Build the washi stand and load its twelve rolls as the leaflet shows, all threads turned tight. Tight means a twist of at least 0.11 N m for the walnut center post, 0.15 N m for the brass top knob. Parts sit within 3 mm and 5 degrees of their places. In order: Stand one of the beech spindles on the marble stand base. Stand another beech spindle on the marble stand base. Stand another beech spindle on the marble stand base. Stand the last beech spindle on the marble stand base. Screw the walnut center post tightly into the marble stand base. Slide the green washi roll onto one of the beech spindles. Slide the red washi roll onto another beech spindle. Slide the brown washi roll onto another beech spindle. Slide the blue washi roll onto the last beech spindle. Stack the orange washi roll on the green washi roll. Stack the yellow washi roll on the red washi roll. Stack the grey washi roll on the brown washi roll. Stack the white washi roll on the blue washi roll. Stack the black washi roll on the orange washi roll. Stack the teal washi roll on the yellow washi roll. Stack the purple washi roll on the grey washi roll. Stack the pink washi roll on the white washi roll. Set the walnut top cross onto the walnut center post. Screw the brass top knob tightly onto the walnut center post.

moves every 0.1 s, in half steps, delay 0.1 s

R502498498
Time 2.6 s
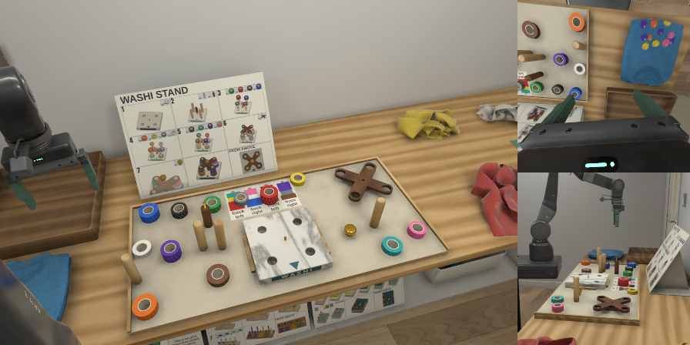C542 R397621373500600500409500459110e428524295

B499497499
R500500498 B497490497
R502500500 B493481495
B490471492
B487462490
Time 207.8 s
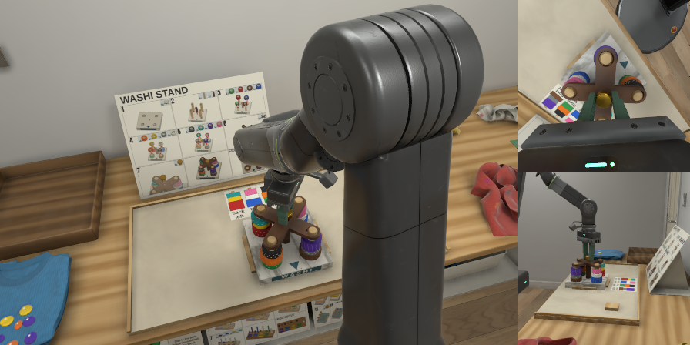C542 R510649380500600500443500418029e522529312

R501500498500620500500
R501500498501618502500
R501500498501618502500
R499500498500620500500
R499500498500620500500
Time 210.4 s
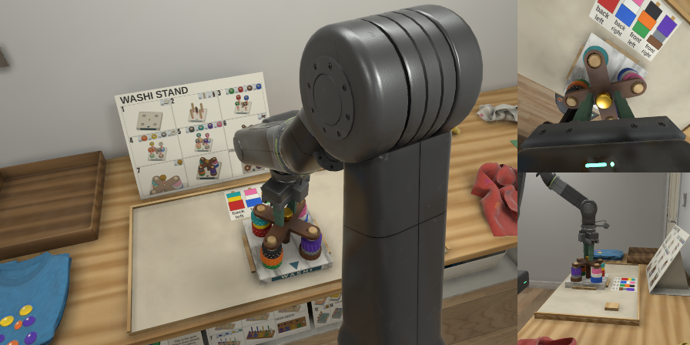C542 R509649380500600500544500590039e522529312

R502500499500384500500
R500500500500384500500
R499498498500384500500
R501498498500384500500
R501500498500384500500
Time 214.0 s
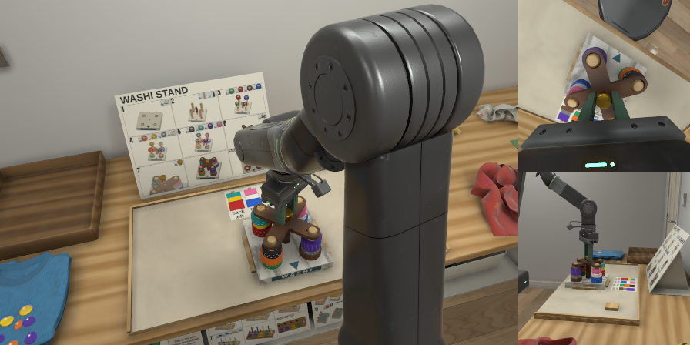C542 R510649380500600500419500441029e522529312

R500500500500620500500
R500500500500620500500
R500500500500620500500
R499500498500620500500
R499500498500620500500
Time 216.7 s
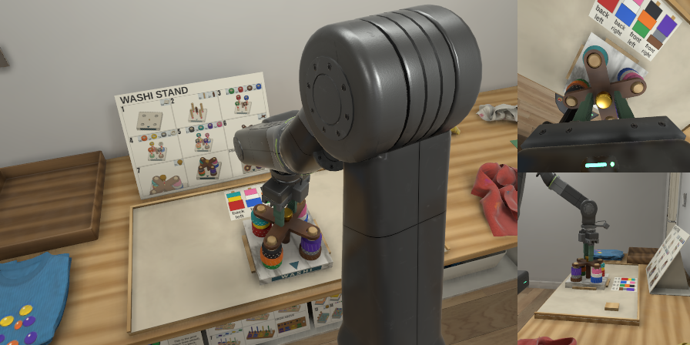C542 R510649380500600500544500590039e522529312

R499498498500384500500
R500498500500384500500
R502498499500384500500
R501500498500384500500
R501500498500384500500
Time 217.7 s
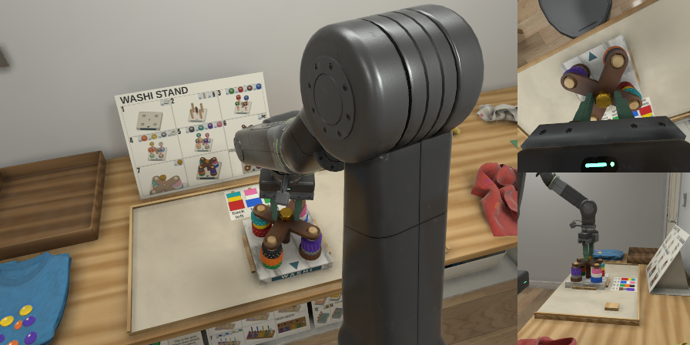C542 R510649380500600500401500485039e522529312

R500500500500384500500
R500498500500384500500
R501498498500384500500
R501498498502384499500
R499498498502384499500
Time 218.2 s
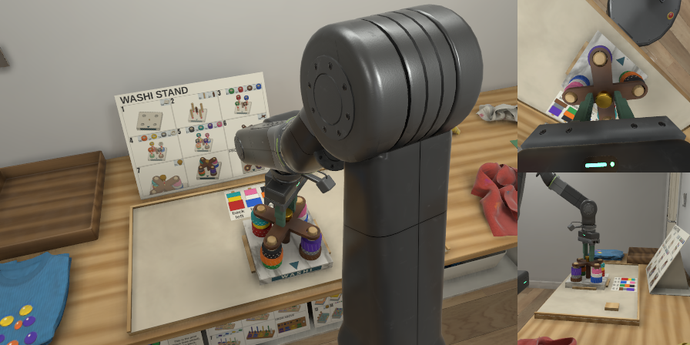C542 R510649380499600500467500405039e523529312

R499500498499384498500
R501500498499384498500
R502498499500390500500
R502498499501418502500
R499500498500448500481
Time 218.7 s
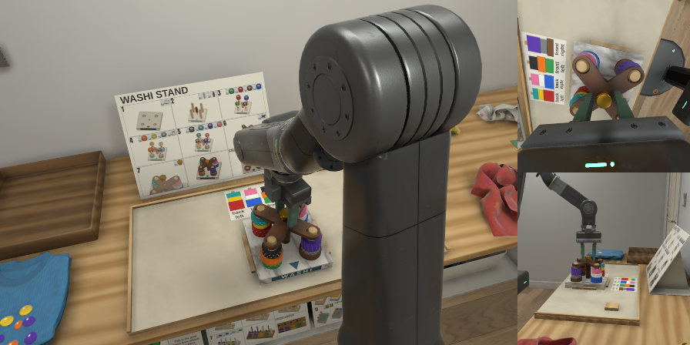C542 R510649380500600500565500424039e522529312

R499500498500476500500
hold
hold
hold
hold
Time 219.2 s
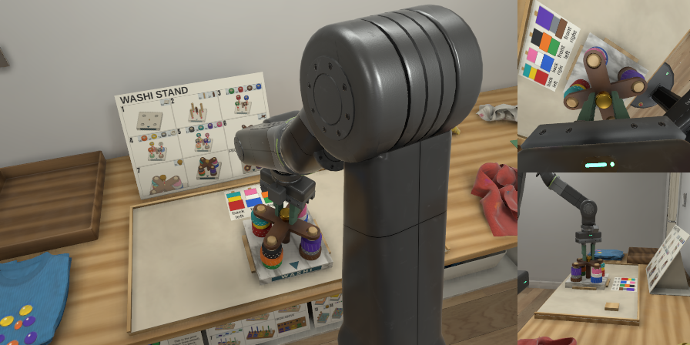C542 R510649380500600500576500436028e522529312

R500498500502508499500
R500498500502548499500
R500498500500594500500
R500498500500616500500
R499498498500620500500
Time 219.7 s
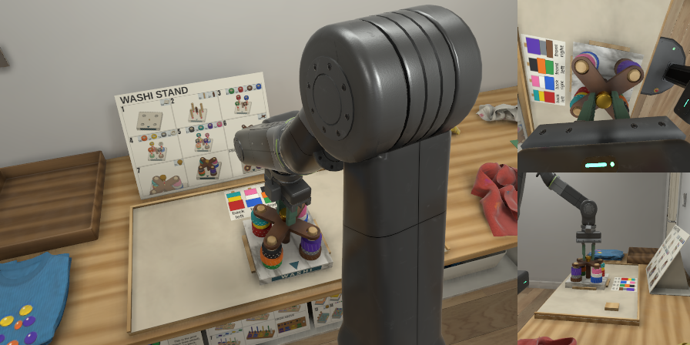C542 R510649380500600500528500404028e522529312

R499498498500620500500
R500498500500620500500
R500498500500618500500
R500498500500618500500
R499498498502620499500
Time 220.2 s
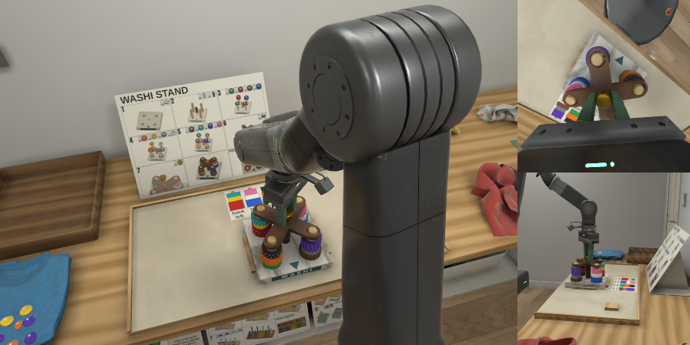C542 R510649380500600500426500432028e522529312

R499498498502620499500
R500498500500620500500
R500498500500620500500
R500498500502620499500
R500498500502618499500
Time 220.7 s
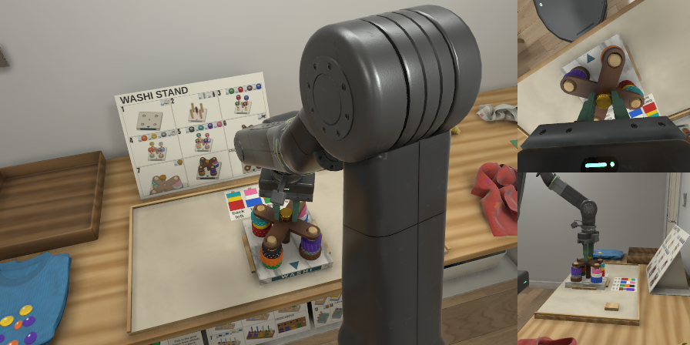C542 R510650380500600500407500538028e522529312

R500498500500618500500
R499498498500620500500
R499498498500620500500
R500498500500620500500
R500498500500620500500
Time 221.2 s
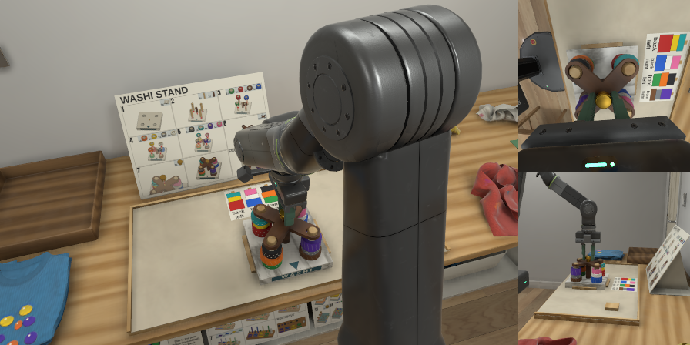C542 R510650380500600500494500600028e522529312

R499498498500618500500
R499498498500618500500
R500498500500612500500
R500498500500570500500
R500498500500526500500
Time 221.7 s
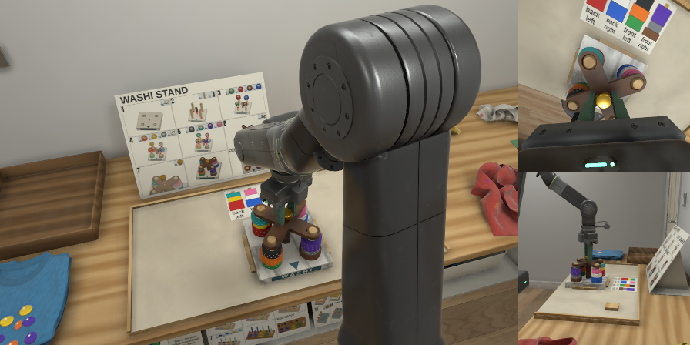C542 R510650380500600500578500562028e522529312

hold
hold
R499498498502498499510
hold
hold
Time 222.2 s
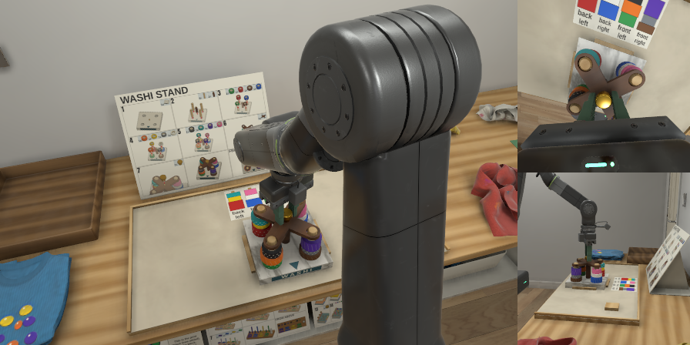C542 R510650380500600500580500560028e522529312

hold
hold
hold
R502500499500492500500
R502498499500452500500
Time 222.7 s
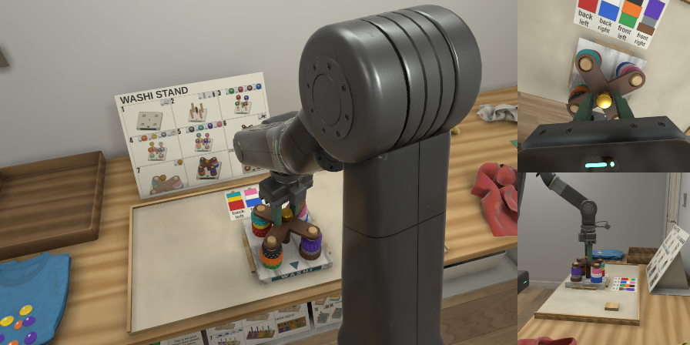C542 R509650380500600500578500563038e522529312

R501498498500408500500
R501498498500388500500
R499500498500386500500
R500500500500386500500
R501500498500384500500
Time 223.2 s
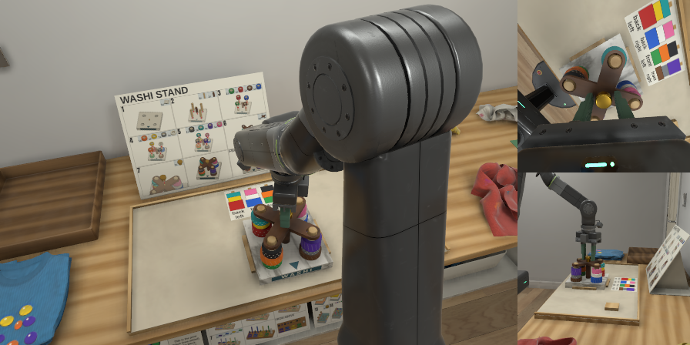C542 R509650380500600500492500600038e522529312

R501498498500384500500
R501498498500384500500
R500498500500384500500
R500500500500386500500
R501500498500386500500
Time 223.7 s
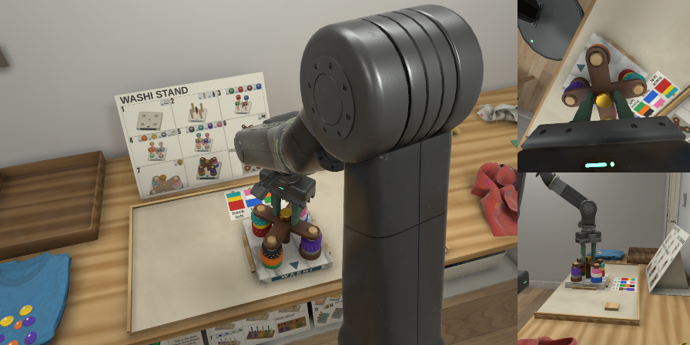C542 R509650380500600500408500539038e522529312

R501498498500384500500
R499498498500384500500
R499498498499384498500
R501500498499384498500
R502500499500386500500
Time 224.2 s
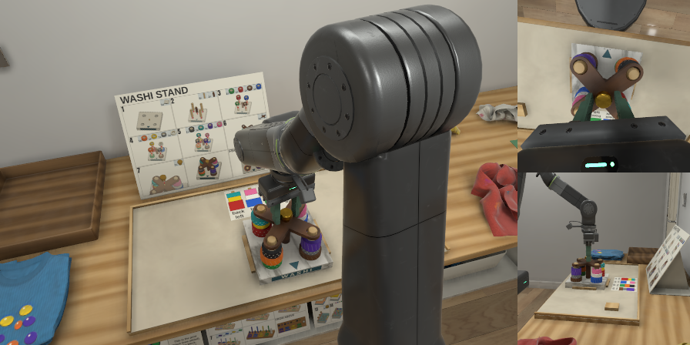C542 R509650380500600500423500437038e522529312

R502498499500386500500
R499498498500384500500
R499498498500384500500
R501498498500384500500
R501498498500384500500
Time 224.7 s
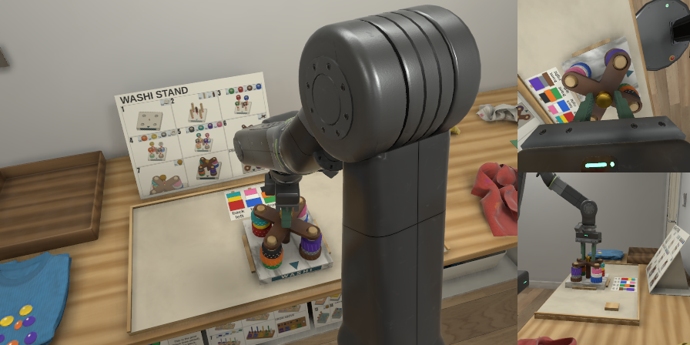C542 R510649380500600500520500402038e522529312

R501500498500386500500
R500500500500386500500
R500498500501384502500
R499498498501384502500
R501498498500390500500
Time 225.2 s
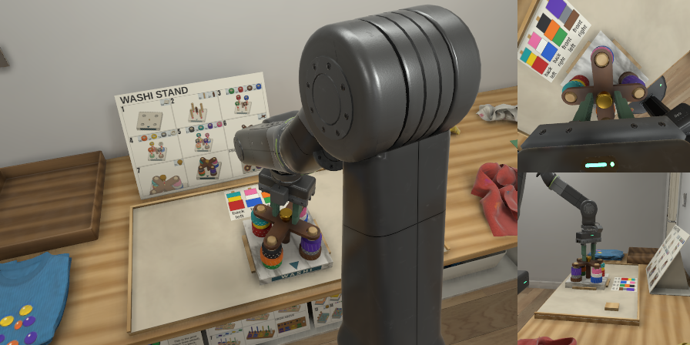C542 R509649380500600500596500471038e522529312

R501500498500418500500
R501500498500450500481
R501498498502476499500
hold
hold
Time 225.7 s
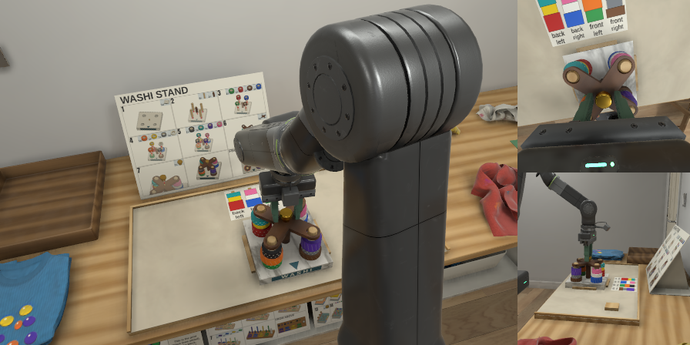C542 R510649380500600501599500515029e522529312

R500500500
hold
R500500500500508500500
R500500500500548500500
R500500500500592500500
R500500500500612500500
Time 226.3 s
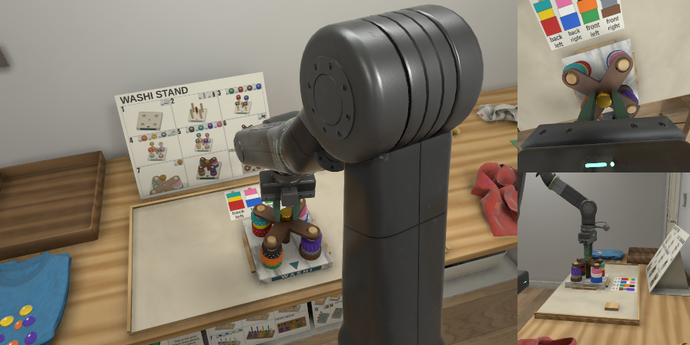C542 R510649380500600500600500490029e522529312

R500500500500616500500
R500500500500616500500
R500500500501616502500
R500500500501616502500
R500500500500616500500
